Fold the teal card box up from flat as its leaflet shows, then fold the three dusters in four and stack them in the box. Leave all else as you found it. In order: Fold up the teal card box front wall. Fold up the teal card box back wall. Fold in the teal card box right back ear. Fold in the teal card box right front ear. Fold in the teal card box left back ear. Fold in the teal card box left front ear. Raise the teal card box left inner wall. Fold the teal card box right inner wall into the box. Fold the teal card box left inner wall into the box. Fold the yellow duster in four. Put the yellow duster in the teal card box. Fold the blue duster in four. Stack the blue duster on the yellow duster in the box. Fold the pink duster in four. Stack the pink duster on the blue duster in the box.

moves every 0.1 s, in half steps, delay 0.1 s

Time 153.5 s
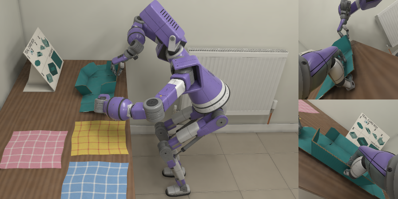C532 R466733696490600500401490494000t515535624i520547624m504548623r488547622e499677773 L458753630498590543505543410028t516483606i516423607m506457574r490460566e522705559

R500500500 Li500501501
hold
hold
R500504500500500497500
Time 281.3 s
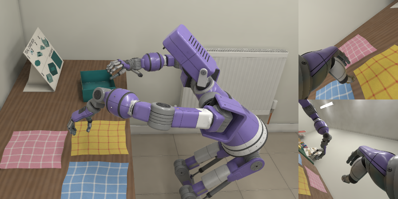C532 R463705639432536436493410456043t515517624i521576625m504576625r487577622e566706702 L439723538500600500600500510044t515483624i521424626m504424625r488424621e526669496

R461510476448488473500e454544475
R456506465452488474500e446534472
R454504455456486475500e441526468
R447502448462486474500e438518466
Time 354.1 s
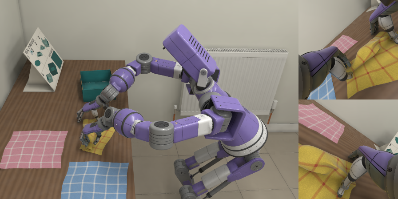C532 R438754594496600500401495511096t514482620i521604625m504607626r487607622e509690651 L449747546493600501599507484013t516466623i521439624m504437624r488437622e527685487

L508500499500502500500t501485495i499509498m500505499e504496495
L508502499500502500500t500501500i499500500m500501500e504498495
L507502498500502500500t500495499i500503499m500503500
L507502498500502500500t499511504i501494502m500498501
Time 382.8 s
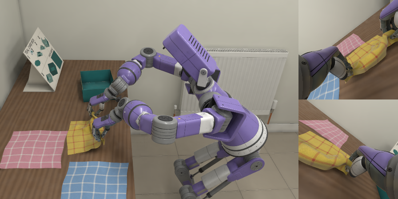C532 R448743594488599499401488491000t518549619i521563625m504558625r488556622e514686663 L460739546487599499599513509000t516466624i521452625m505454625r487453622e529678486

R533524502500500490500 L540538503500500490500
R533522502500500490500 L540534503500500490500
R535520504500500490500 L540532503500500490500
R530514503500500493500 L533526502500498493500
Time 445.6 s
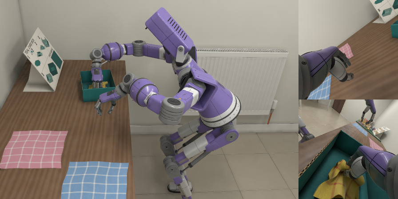C532 R442751673501600495515495401001t515533625i521548625m504549625r487548622e500702731 L462723577486599498599514509027t515474624i521432625m504432626r487432621e538679519

Rt504534485i498482491
Rt504536484i497482491m501490495
hold
hold
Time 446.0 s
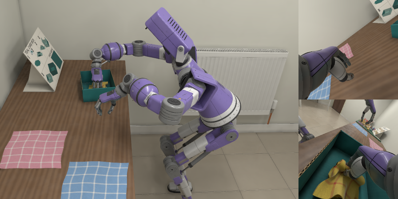C532 R442751673501600495515495401000t515532625i521547625m508549625r487548622e500702731 L462723577486599498599514509027t515474624i521432625m504432626r487432621e538679519

hold
hold
R501492498500500500500
R501476498
R500454500502498501500
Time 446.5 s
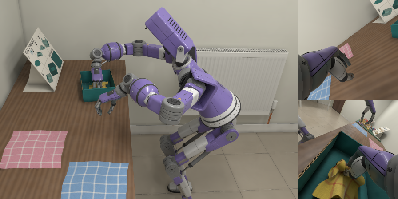C532 R442749673501600495515495401000t515533625i521547625m508549625r487548622e500701731 L462724577486599498599514509027t515474624i521432625m504432626r487432621e538679519

R502440501504496501500e496468499
R500434500e492462497
R500434500503498500500
R500432500
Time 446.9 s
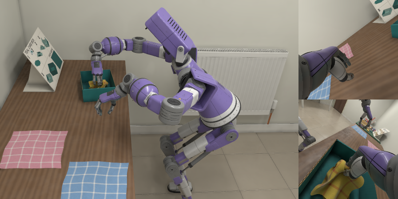C532 R442737673500600497517497401000t515533625i522547625m508549625r487548622e499696731 L462724577486599498599514509027t515474624i521432625m504432626r487432621e538679519

R500432497502498501500
R500432497
R500436500503498500500
R500434500503496500500
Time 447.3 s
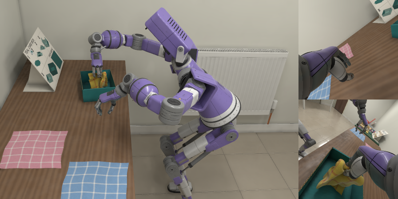C532 R442721673500600499518499402000t515533625i521547625m508549625r487548622e498689729 L462723577486599498599514509027t515474624i521432625m504432626r487432621e538679519

R500436497e492462484
R502434491
R505430484500498500500
R508430473500496500500
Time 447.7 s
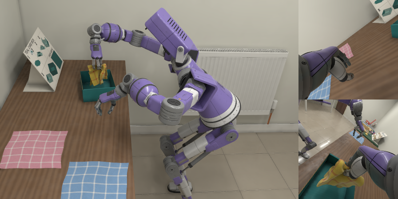C532 R442709672500600499519499402000t515533625i521547625m508549625r487548622e497683726 L462724577486599498599514509027t515474624i521432625m504432626r487432621e538679519

R509436464500496500500
R510454460501496498500
R510470457500496500500
R511488448e491484478
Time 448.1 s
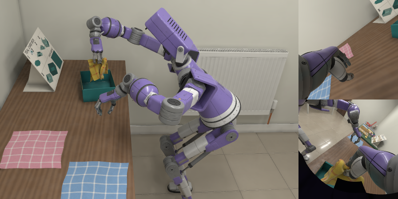C532 R444698665500600500523500403000t515533625i521547625m508549625r487548622e494678720 L462723577486599498599514509027t515474624i521432625m504432626r487432621e538679519

R514498441
R516502435
R517500430
R517502430
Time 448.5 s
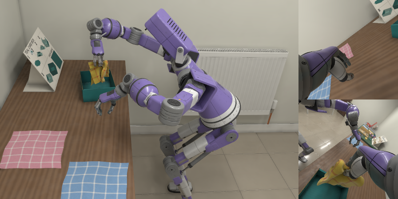C532 R448697650500600500523500403000t515533625i521547625m508549625r487548622e492676714 L462723577486599498599514509027t515474624i521432625m504432626r487432621e538679519

R514504438
R512514447
R510526457
R508546463e494514495
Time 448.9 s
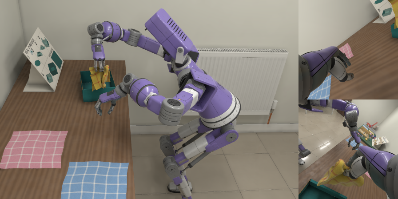C532 R450699639500600500523500403000t515533625i521547625m508549625r487548622e490676710 L462723577486599498599514509027t515474624i521432625m504432626r487432621e538679519

R507558470
R507556478
R504546485
R500524493
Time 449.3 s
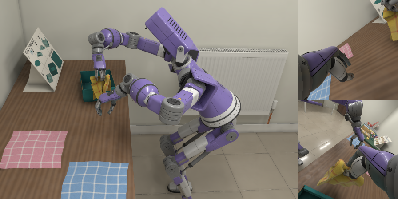C532 R452711633500600500523500403000t515533625i521547625m508549625r487548622e489681710 L462724577486599498599514509027t515474624i521432625m504432626r487432621e538679519

hold
hold
hold
hold
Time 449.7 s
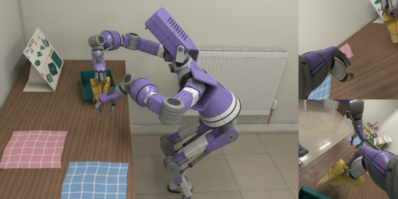C532 R452712633500600499523499403000t515533625i521547625m508549625r487548622e489682710 L462723577486599498599514509027t515474624i521432625m504432626r487432621e538679519

hold
R499498502
hold
hold
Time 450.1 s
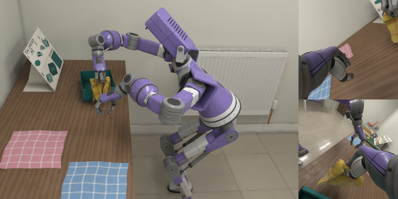C532 R451711633500600499523499403000t515533625i521547625m508549625r487548622e489682710 L462723577486599498599514509027t515474624i521432625m504432626r487432621e538679519

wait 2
R499510502
R498522503
R497536508
R494542511
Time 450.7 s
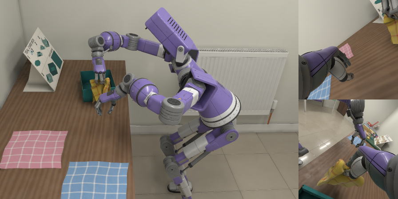C532 R451714634500600499523499403000t515533625i521547625m508549625r487548622e489683710 L462723577486599498599514509027t515474624i521432625m504432626r487432621e538679519

R494540515
R492534517503500500500
R493528520
R490520523e506504515
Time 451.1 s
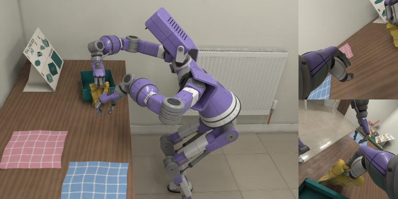C532 R450722637500600500523500403000t515533625i521547625m508549625r487548622e489688712 L462723577486599498599514509027t515474624i521432625m504432626r487432621e538679519

R491512528e505500514
R492506531e506502515
R491506538e507504518
R492508541e509506522
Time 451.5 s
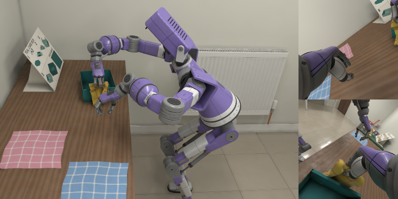C532 R448725643500600500523500403000t515533625i521547625m508549625r487548622e490688715 L462723577486599498599514509027t515474624i521432625m504432626r487432621e538678519

R490504543e510504523
R489504544e510502520
R489506542
R490510540
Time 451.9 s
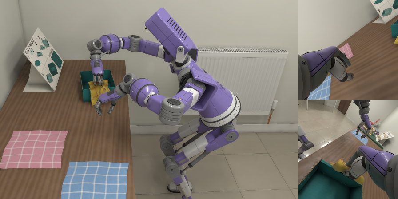C532 R445726653500600500523500403000t515533625i522547625m508549625r487548622e493690720 L462723577486599498599514509027t515474624i521432625m504432626r487432621e538678519

R491512538
R491512538
R491514538
R491516536
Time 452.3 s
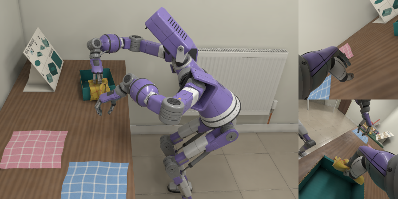C532 R444729661500600500523500403000t515532625i521547625m508549625r487548622e494691724 L462724577486599498599514509027t515474624i521432625m504432626r487432621e538679519

R491518536
R492520534
R493522532
R493524530
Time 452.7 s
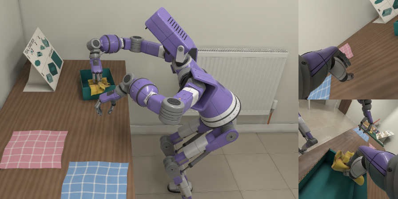C532 R442733668500600500523500403000t515533625i521547625m508549625r487548622e496694726 L462723577486599498599514509027t515474624i521432625m504432626r487432621e538678519

R492528527e504504508
R494532525
R494530528
R494528528
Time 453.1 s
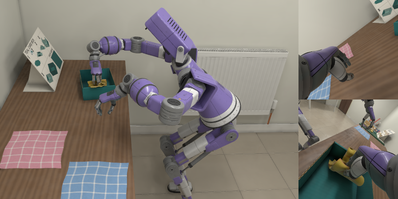C532 R440739674500600500523500403000t515533625i521547625m508549625r487548622e497695728 L462723577486599498599514509027t515474624i521432625m504432626r487432621e538679519

R493528530
R493526530
R492524531
R493522532
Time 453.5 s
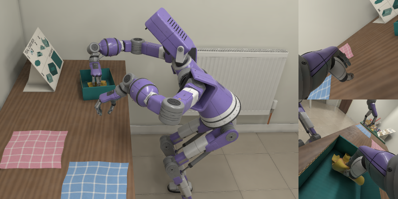C532 R439745681500600500523500403000t515533625i521547625m508549625r487548622e498698728 L462723577486599498599514509027t515474624i521432625m504432626r487432621e538679519

R492520534
R492518534
R492512527
R494508521
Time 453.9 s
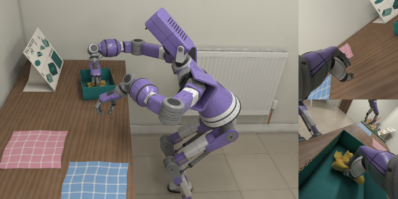C532 R438748687500600500523500403000t515533625i521547625m508549625r487548622e498699729 L462723577486599498599514509027t515474624i521432625m504432626r487432621e538679519

R497504510
hold
hold
R498500506499498502500t504535485
R496498512t503527490i498490495m497496497r500504500
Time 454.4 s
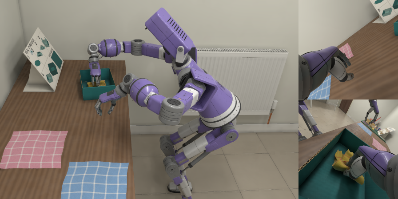C532 R437749689500600500523500403000t515533625i521547625m508549625r487548622e498700729 L462723577486599498599514509027t515474624i521432625m504432626r487432621e538679519

R496498519t501510497i499505500m497505499r500512500
R495496524t500497499i500515501m498513500r500515500
R495494524t500494500i501516500m498513500r501510499
R494490518t500492501i501514500m498512501r500507499
